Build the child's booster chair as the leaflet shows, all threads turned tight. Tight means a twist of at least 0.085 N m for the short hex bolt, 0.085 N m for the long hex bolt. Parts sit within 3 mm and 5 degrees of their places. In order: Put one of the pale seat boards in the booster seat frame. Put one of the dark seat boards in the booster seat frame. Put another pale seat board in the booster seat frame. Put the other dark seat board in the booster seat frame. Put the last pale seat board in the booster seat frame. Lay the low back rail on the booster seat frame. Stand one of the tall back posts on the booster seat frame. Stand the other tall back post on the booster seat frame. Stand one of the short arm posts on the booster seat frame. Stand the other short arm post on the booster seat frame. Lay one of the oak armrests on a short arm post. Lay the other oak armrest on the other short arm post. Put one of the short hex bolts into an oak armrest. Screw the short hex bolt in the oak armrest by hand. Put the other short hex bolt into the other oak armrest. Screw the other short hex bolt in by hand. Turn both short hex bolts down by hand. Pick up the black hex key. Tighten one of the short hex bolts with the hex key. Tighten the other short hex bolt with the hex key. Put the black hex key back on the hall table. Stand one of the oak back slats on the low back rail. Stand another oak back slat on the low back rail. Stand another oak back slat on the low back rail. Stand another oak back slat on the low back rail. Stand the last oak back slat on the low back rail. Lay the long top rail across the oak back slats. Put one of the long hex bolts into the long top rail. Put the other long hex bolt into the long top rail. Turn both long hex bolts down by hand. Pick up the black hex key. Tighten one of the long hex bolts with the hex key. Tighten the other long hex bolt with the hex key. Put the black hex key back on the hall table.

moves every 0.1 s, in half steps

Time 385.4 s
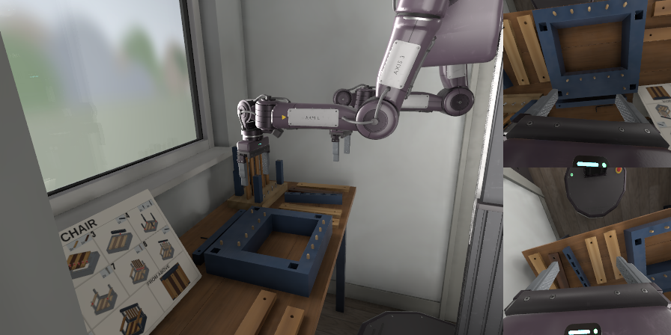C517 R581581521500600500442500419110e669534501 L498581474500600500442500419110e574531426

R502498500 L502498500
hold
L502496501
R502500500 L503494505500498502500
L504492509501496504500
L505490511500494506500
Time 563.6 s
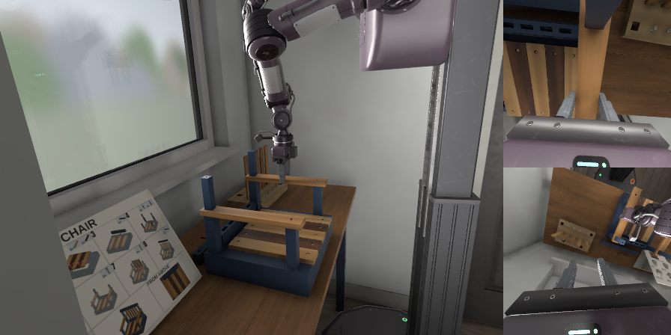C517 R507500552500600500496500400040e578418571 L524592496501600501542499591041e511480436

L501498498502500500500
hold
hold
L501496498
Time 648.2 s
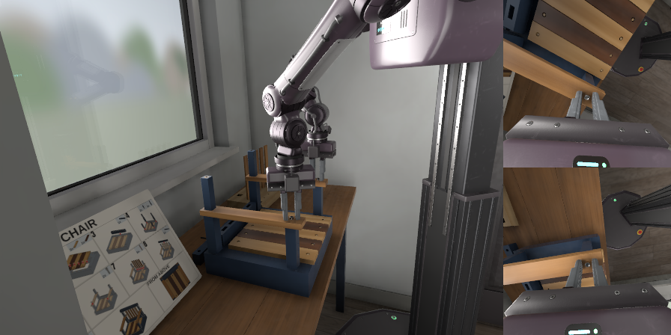C517 R550589484500600500591500459018e552495554 L519589416500600500600500508018e547473364

R502498500500398500500 L502500500500398500500
R504498499500396500500 L502498500500396500500
R504500499500396500500 L504498499500396500500
R502500500500396500500 L504500499500398500500
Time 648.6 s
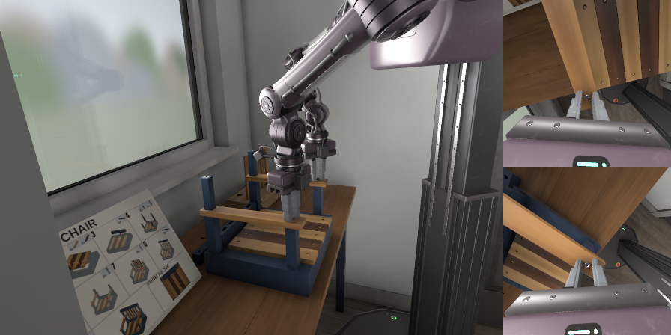C517 R550589484500600500593500536019e549492553 L519589416500600500564500577018e550481361

R502498500500396500500e484484496 L502500500500398500500
R504498499498398500500 L502498500500398500500
R502500500500398500500 L502498500500398500500
R502500500500396502500 L502500500500398500500
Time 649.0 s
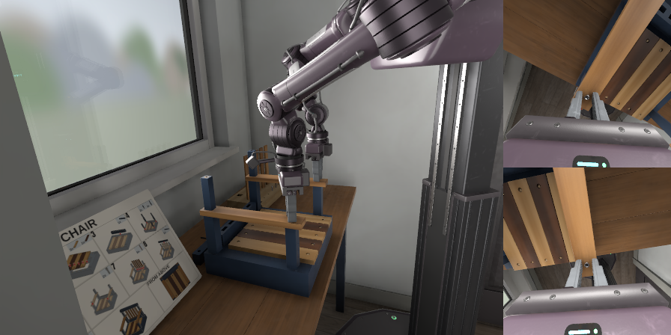C517 R550589484500600500549500587019e547489553 L519589416500600500501500600018e554487359

R502498500500396500500e482484492 L502500500498398500500
R502498500500398500500 L504498499498398500500
R501500498498398500500 L502498500500398500500
R504500499500396500500 L502500500500398500500
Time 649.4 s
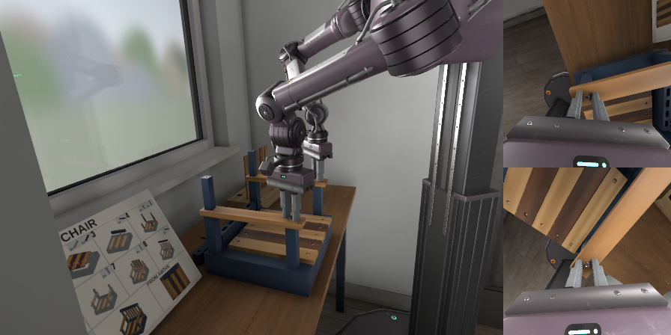C517 R550589484500600500463501593019e544486551 L518589415500600500423500564018e557493359

R502498500500396500500e480484487 L504500499500398500500e511518501
R502498500500398500500 L502498500500396502500
R502500500500398500500 L502498500500396500500
R504500499500396500500 L502500500500398500500
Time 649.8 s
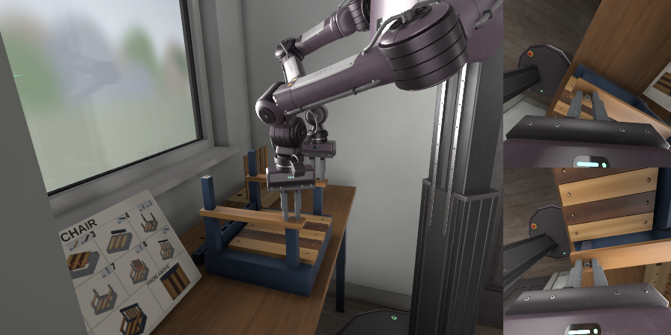C517 R550589484500600500408500539019e540483549 L518589416500600500400500490018e560498358

R502498500500396500500e480482485 L502498500500398500500e505512505
R502498500500396500500 L504498499500398500500e499502504
R501500498500398500500 L501498498500398500500e497498503
R502500500500398500500 L502500500500396500500e499500504
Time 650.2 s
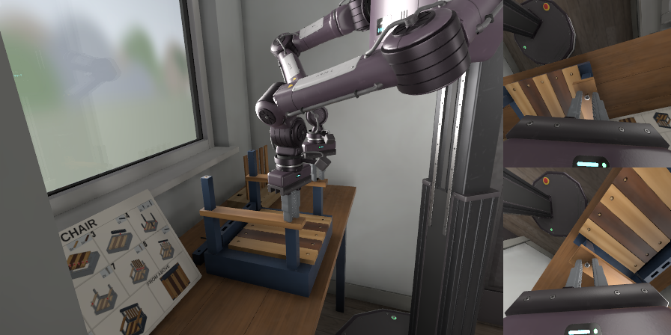C517 R550589484500600500408500462019e536479546 L519589415500600500437500423018e561500359

R502498500500406500500 L502500500500396500500e495496503
R502500500500424500500 L502498500500398500500
R502500501500450500500 L502498500500406500500e497500503
R502498500500476500500 L504500499500426500500
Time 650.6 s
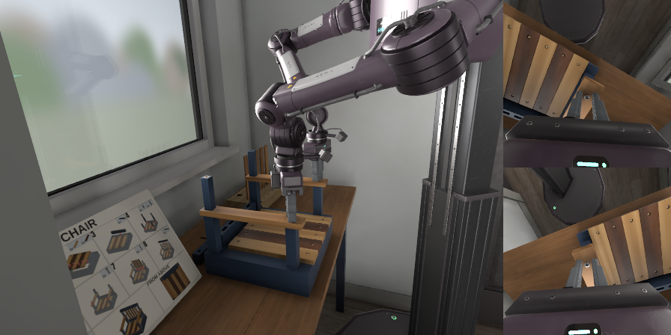C517 R550589484500600500437500422019e533476543 L518589415500600500505500400018e561500359

L502498500500450500500e499498502
L502498500500476500500
hold
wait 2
R504500499500500500482 L504498499500500500482
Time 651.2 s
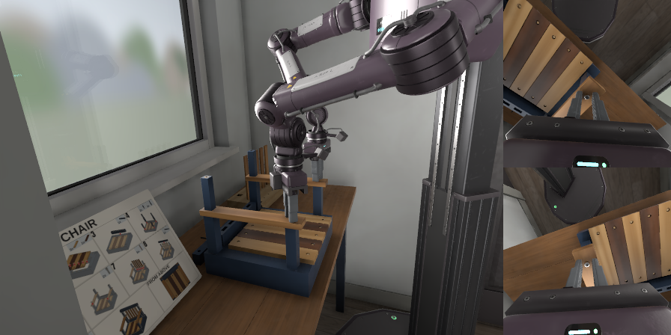C517 R550589484500600500438500422019e533476543 L518589415500600500521500402018e561500359

hold
R502498500
hold
hold
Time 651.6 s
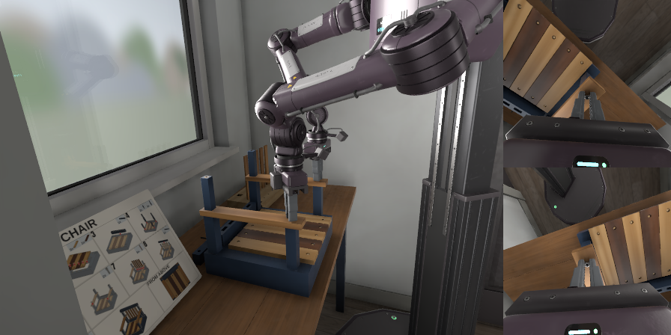C517 R550589484500600500438500422009e533476543 L519589415500600500521500402009e561500359

hold
R502500500500510500500 L502500500500508500500
R502500500500530500500 L502500500500530500500
R502500500500554500500 L502500500500554502500
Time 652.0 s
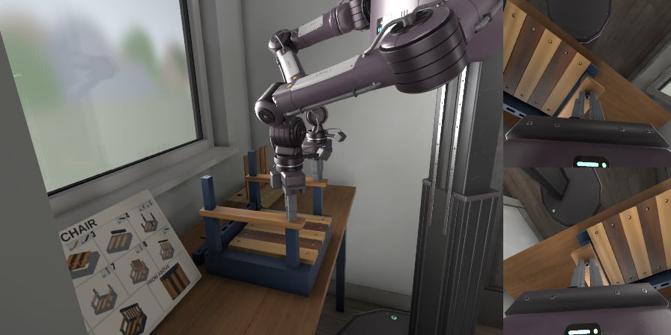C517 R550589484500600500430500429009e534476544 L519589415500600500511499401008e561499359

R502500500500580500500 L502500500500580502500
R502500500500598500500 L502500500500598500500
R502500500500604500500 L502498500500604500500e480472501
R502500500500606500500 L502498500500604500500
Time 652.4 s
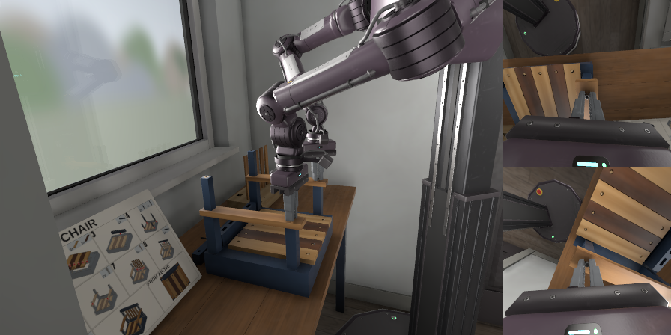C517 R550589484500600500400500500009e537480547 L519589415500600500436500423008e558495358

R502500500500606500500e513514509 L502498500500604500500
R502500500500604500500 L502498500500604500500
R502500500500604500500 L502498500500606500500
R502500500500606500500 L502498500500606500500
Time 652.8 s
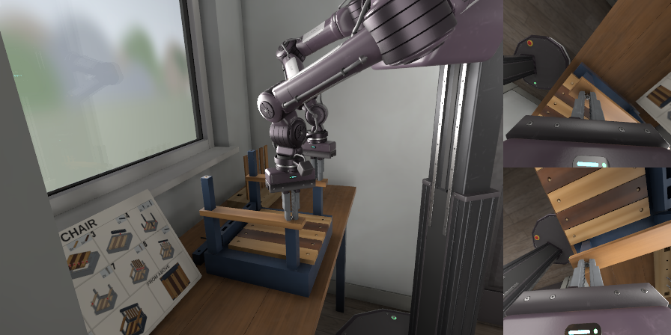C517 R550589484500600499431501572009e541484550 L518589416500600500400500492008e555489359

R501498498500606500500 L502498500500604500500e482470509
R502498500500604500500 L502498500500604500500
R502500500500604500500 L504498499500604500500
R501498498500606500500e509512502 L504498499500606500500
